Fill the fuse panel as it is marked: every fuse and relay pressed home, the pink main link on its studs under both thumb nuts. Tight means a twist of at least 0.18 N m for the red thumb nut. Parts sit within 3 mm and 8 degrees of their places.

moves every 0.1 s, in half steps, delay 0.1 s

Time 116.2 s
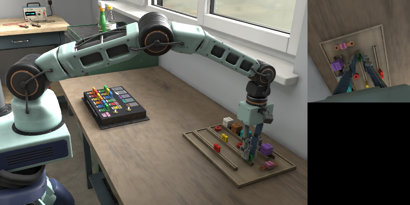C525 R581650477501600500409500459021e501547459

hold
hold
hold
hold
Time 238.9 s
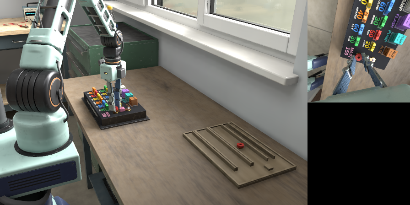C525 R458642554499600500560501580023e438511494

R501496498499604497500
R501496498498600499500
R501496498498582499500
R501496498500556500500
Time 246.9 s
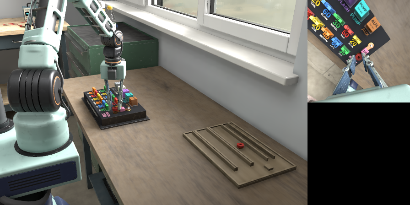C525 R458642554498600500600502497023e429513496

R501498498500496500507
R501498498500488500500
R501498498500466500500
R499498502500442500500
R500498500500420500500
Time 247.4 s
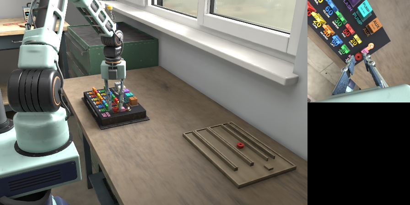C525 R459641554498600500599502514031e431512496

R500500500500402500500
R500502500500394500500
R499500502500392500500
R500500500502392501500
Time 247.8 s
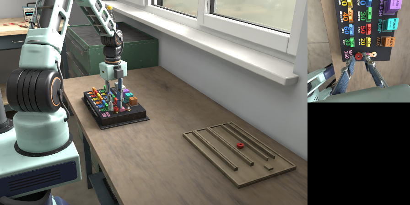C525 R459641554499600500572501570031e436511494

R500500500502394501500
R500500500500394500500
R500500500500394500500
R500500500500394500500
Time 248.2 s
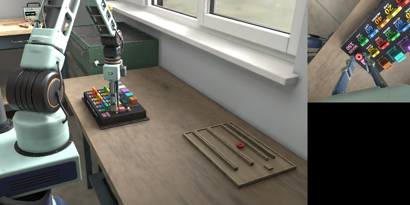C525 R459641554499600500499500600031e443510492

R500500500500392500500
R500500500499394502500
R500500500499394502500
R500500500500392500500
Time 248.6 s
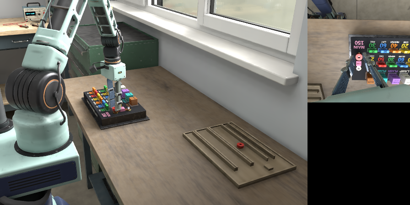C525 R459641554499600501428499569031e450511490

R498500499500394500500
R500500500500394500500
R502500501500392500500
R500500500499394502500e546514489
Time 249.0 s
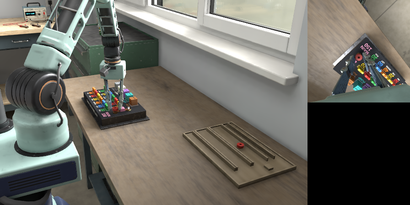C525 R459641554499600501400499496031e458512488

R498500499499394502500
R500502500502394501500
R500502500502392501500
R500500500500392500500
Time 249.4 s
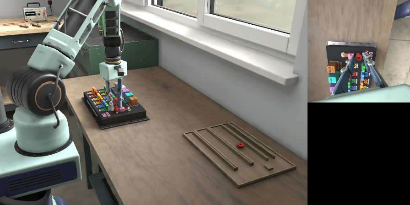C525 R459641554498600501441500419031e469516485

R500500500500394500500
R497502501500394500500
R500502500500396500500
R500500500500406500500
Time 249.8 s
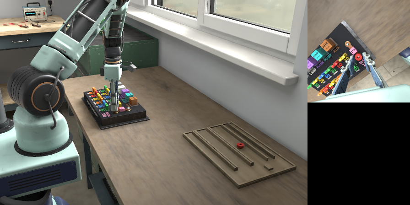C525 R458641554498600500518500402031e476520484

R500500500500420500500
R500500500500442500500
R500500500500462500491
hold
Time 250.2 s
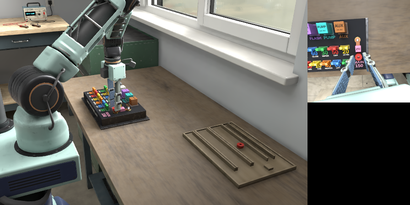C525 R459641554499600500565501424031e480523483

R500500500500504500500
R501500498500530500500
R501500498500554500500
R501500498500578500497
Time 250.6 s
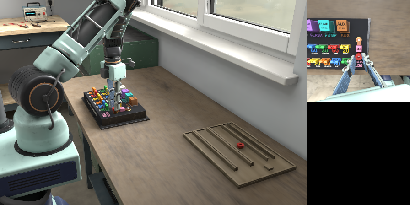C525 R458641554499600500557501418024e478522483

R501500498500596500500
R501500498500602500500
R501500498498604499500
R501500498498604499500
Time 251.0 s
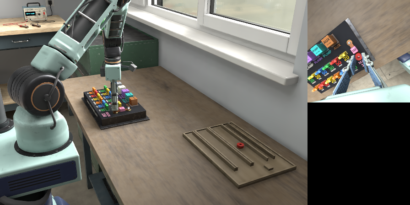C525 R458641554498600501490501401023e471517485

R501500498498604499500e471486507
R501500498500604500500
R501500498500604500500
R501500498498604499500
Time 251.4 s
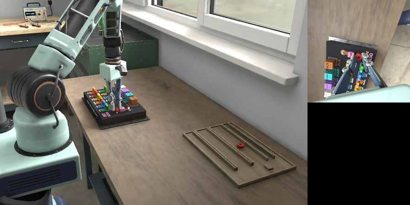C525 R458641554498600501423499436023e464514486

R501500498498604499500
R502500496498604499500
R502500496498604499500
R501500498498604499500
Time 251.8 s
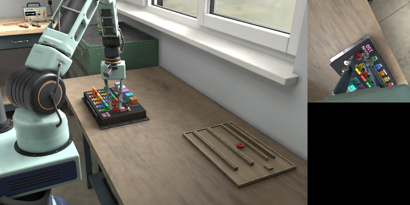C525 R458641554499600501400499499023e459512488

R501500498498604499500
R501500498498602499500
R501500498498604499500
R501500498500604500500
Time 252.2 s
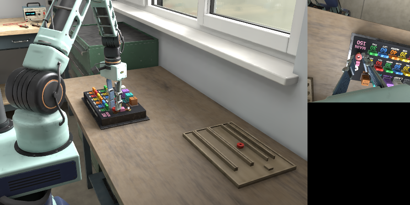C525 R458641554499600501428499569023e451511490

R501500498500604500500
R501500498498604499500
R501500498498604499500
R501500498498604499500
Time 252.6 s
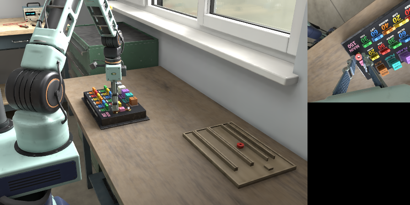C525 R459642554498600501507499600023e442511493

R501500498498604499500
R501500498498604499500
R501500498498604499500
R501500498498602499500
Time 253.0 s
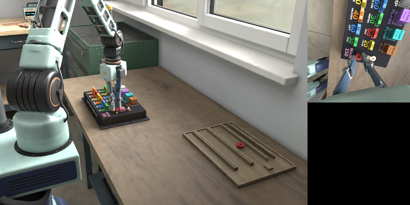C525 R459642554498600501575501566023e435511495

R501500498498600499500
R501500498498582499500
R501500498498558499500
R501500498498530499500
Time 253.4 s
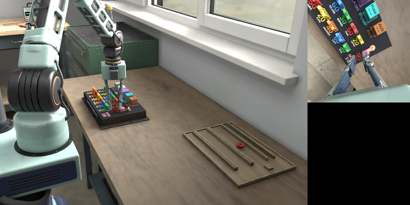C525 R458642554498600500600502506023e429512496

hold
hold
R501498498498496499507
R501498498498488499500
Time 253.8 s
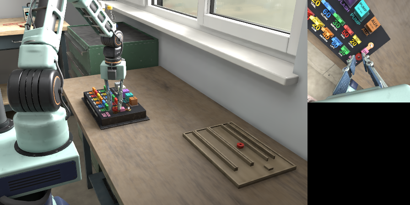C525 R458642554498600500600502497024e429513496

R500498500500466500500
R499498502500444500500
R500498500500418500500
R500500500502402501500
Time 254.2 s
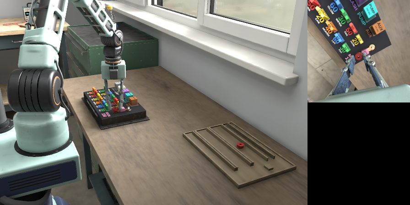C525 R459641554499600500596501528031e432512495

R500502500502394501500
R500500500500394500500
R500500500500394500500
R500500500500394500500
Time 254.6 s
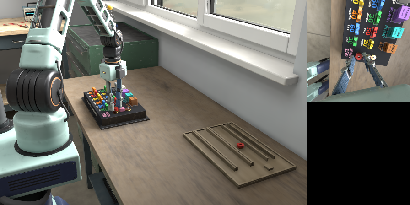C525 R459641554499600500556501583031e437511494

R500500500500392500500
R500500500500392500500
R500500500499394502500
R500500500499394502500e544502488
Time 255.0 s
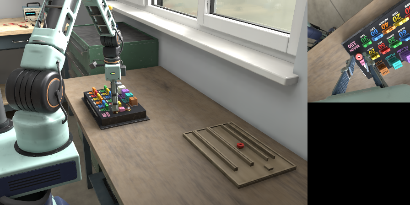C525 R459641554500600500470500595031e446510491

R500500500502394501500
R500500500502394501500
R500500500500394500500
R500500500500394500500
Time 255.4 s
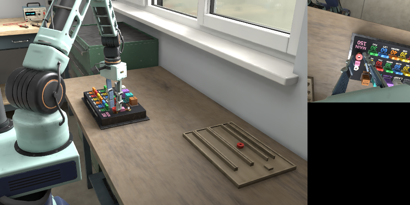C525 R459641554499600501411499545031e455511489

R500500500499394502500
R500502500499392502500
R500502500500394500500
R500500500500392500500
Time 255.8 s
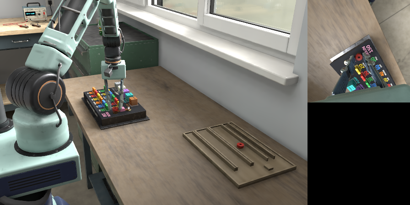C525 R459641554498600501406498467031e463514487

R500500500500394500500
R500500500500394500500
R498500499500394500500
R500500500500394500500
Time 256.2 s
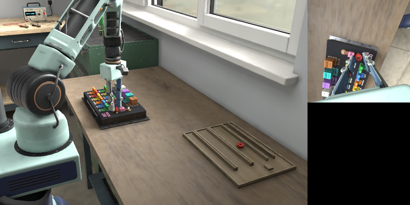C525 R459641554498600500449499414031e468516486

R500500500500394500500
R500500500500392500500
R500502500499394502500e541528491
R500502500499394502500
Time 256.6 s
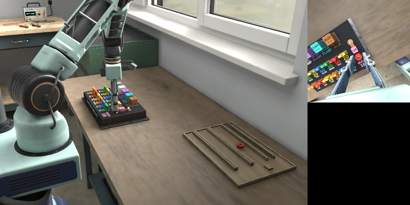C525 R458641554499600500536500407031e478522484

R500502500502406501500
R497502501502418501500
R500500500500442500500
R502500501500464500491
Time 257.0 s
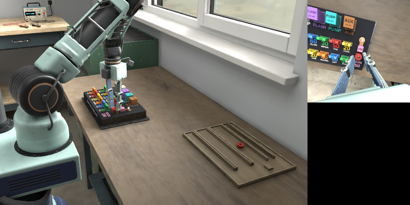C525 R458641554498600500586501449031e483526482

R500500500500484500500
R498500499500502500500
R500500500500530500500
R500500500500554500500
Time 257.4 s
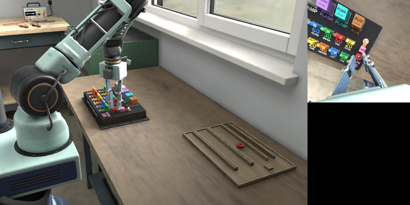C525 R459641554499600500589501455025e483525482

R500500500500578500495
R501500498500596500500
R501500498498602499500
R501500498498602499500
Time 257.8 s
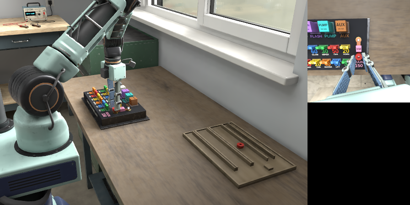C525 R458641554498600500547501412025e477521484

R501500498498604499500
R501500498498604499500e471484507
R501500498498604499500
R501500498498604499500
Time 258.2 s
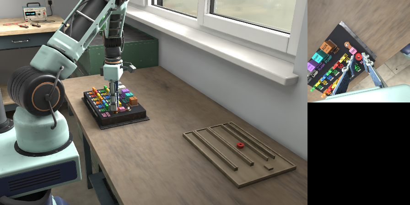C525 R458641554498600501481500402025e472518485

R501500498498606499500
R501500498498604499500
R501500498498602499500
R501500498498602499500
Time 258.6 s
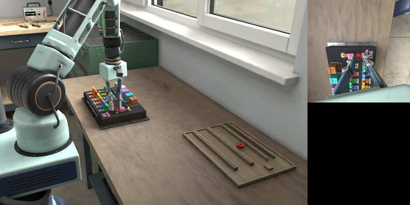C525 R458641554498600501417499444025e464514486

R501500498498604499500
R501500498498604499500
R501500498500604500500
R501500498500604500500
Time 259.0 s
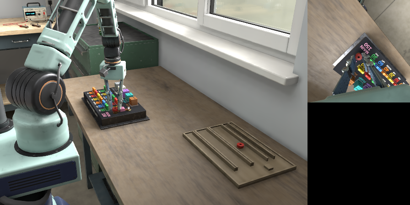C525 R458641554499600501402499518025e456512489

R501500498500604500500
R501500498498602499500
R501500498498602499500
R501500498500604500500
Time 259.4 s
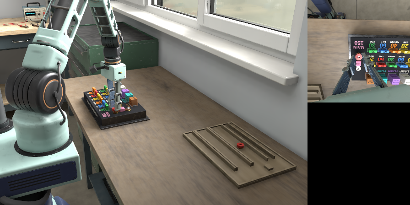C525 R458642554499600501450499587025e447511491

R501500498500604500500
R501500498498604499500
R501500498498602499500
R501500498498604499500
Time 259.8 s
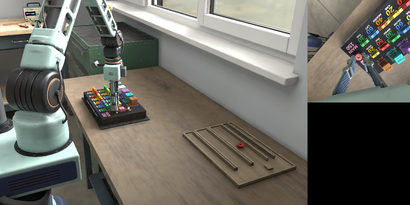C525 R458642554499600501525500597025e440511493

R501500498498604499500
R501500498498600499500
R501500498498582499500
R501500498498558499500
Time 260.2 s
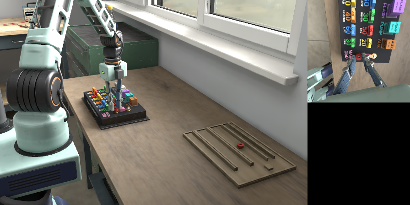C525 R458642554499600501580501560025e435511495

R501500498498530499500
hold
hold
R501498498500498500510
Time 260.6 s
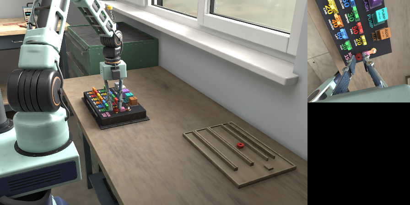C525 R458642554499600500593501536025e432512495

R501498498500490500506
R501498498500472500500
R499498502500450500500
R500498500500430500500
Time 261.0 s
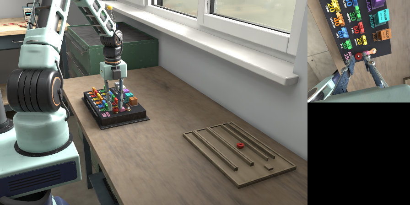C525 R459641554499600500590501544031e433511495

R500498500500416500500
R500500500500410500500
R499500502500406500500
R500500500500408500500
